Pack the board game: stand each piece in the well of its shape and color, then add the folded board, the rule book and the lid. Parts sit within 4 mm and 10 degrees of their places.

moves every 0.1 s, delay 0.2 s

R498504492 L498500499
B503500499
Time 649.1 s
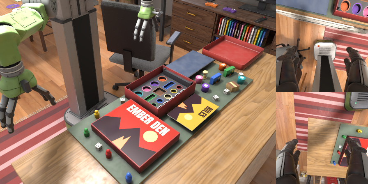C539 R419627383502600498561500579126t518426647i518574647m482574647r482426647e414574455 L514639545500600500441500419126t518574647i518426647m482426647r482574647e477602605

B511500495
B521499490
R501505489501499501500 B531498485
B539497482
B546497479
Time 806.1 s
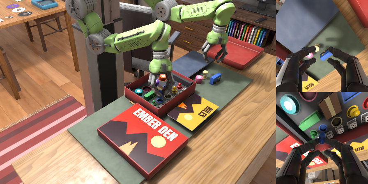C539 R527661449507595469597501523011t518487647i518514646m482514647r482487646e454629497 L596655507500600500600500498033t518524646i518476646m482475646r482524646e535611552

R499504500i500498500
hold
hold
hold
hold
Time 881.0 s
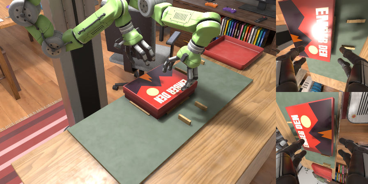C539 R507643485542590488443537573093t518445647i518555647m482555646r482445646e413623482 L542644451467594509562529427094t518555647i518445647m482445647r482555647e517589507

hold
hold
hold
hold
hold
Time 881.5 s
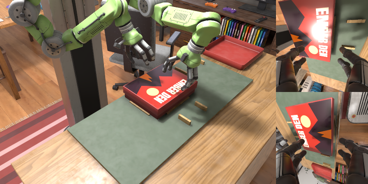C539 R507643485542590488443537573093t518445647i518555647m482555646r482445646e413623482 L542644451467594509562529427094t518555647i518445647m482445647r482555647e517589507

hold
hold
hold
hold
hold
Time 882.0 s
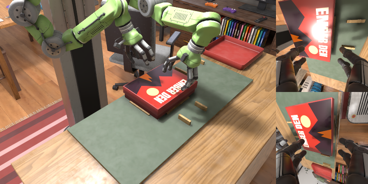C539 R507643485542590488443537573093t518445647i518555647m482555646r482445646e413623482 L542644451467594509562529427094t518555647i518445647m482445647r482555647e517589507

done
